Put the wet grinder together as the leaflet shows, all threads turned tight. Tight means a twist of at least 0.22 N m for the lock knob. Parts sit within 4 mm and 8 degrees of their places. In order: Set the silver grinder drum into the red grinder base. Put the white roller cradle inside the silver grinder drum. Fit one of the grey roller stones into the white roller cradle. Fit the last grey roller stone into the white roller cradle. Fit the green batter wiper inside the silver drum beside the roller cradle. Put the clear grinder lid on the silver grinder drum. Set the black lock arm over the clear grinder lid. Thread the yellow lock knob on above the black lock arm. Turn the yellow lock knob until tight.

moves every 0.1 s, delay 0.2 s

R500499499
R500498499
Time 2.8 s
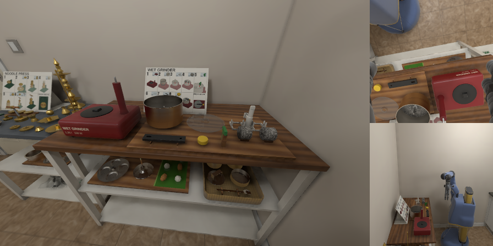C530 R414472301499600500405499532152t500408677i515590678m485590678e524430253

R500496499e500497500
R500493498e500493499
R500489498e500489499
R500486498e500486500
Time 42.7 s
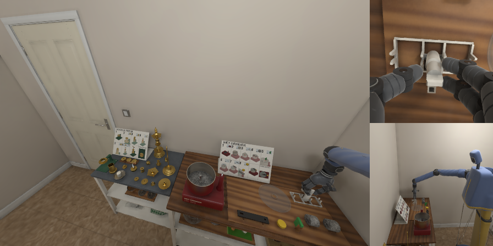C530 R720713379500600500402500522026t500476677i515524678m485524678e667578293

Rt500505500i500496500m500496500
Rt500505500i500496500m500496500
Rt500499500i500496500m500496500
Rt500499500i500501500m500496500
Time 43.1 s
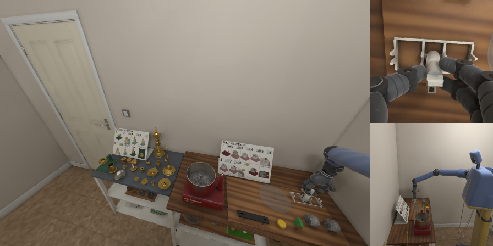C530 R720713379500600500402500522015t500482677i515520678m485519678e667578293

Rt500502499i500499500m500501500
Rt500507498i500498499m500499499
Rt500510497i500494498m500497499
Rt500508497
R498493499m500496499
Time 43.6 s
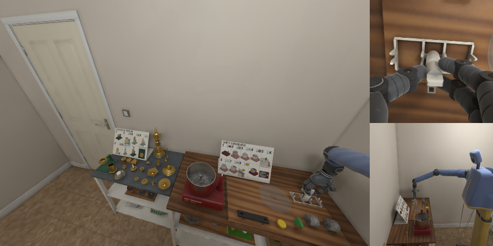C530 R720713379500600500402500522013t500482677i515519678m485517678e667578293

R498485499t500506498
R497476499m500496498
R495468498
R489463498t500507497i500493498m500495498e504478496
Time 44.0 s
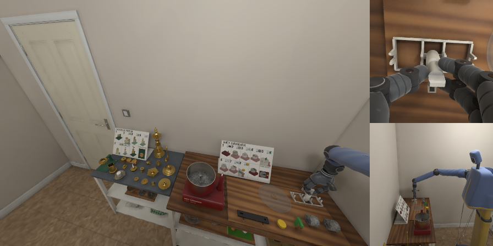C530 R720711379500600500402500522011t500485676i515519678m485517678e667577292

R480459500t500508497i500492497m500494498e505473494
R467459502
R459461502
R453464503i500492497
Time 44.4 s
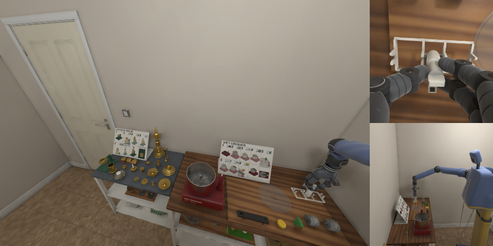C530 R716697379500600500402500522010t500485676i515519678m485517677e672565287

R451468503
R448472504
R447475504e497487504
R445477504
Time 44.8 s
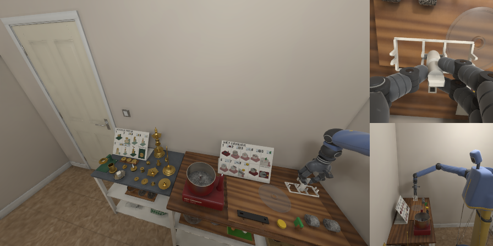C530 R701684381501600501402501522010t500485676i515518678m485517677e676555280

R444477505
R444479504
R445480504e493493511
R445481505e491492514
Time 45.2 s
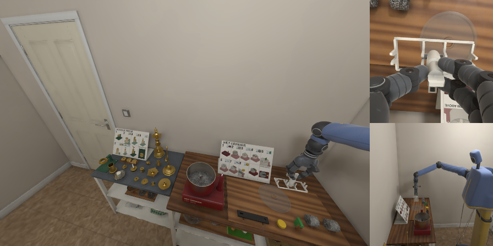C530 R679675382501600501402501522010t500485676i515518678m485517677e676549280

R444481505e490492515
R443481504
R444481504e486486519
R445481504e482480523
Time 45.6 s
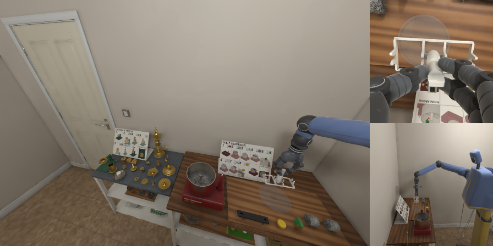C530 R654666385500600500402500522010t500485676i515518678m485517677e674544283

R444481505e482482522
R444481504
R445481504e483493521
R445481504e477481524
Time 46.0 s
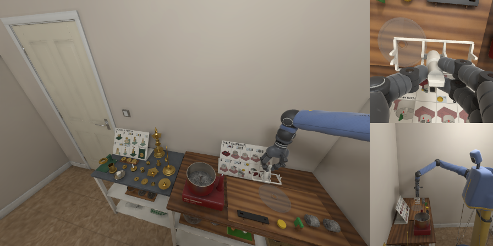C530 R631659386500600500402500522010t500485676i515518678m485517677e668537291

R445481505500500500500e474477525
R444481504e475484524
R444481504e477493523
R445481504e476494523
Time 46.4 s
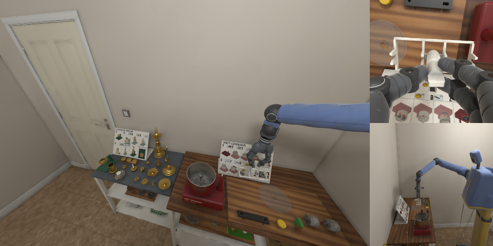C530 R608652388500600500402500522010t500485676i515518678m485517677e659529300

R445481505e475494523
R444482504e468483524
R444483504e464476523
R443484505e464482523
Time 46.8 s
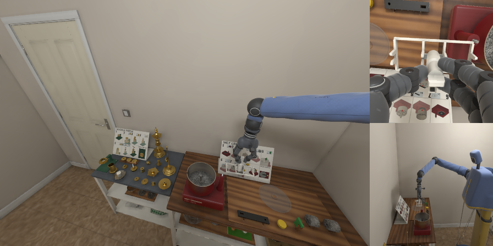C530 R586645390500600500402500522010t500485676i515518678m485516677e649525309

R443487504e466494524
R443490504e467500524
R443494505e465502525
R443500505e463507526
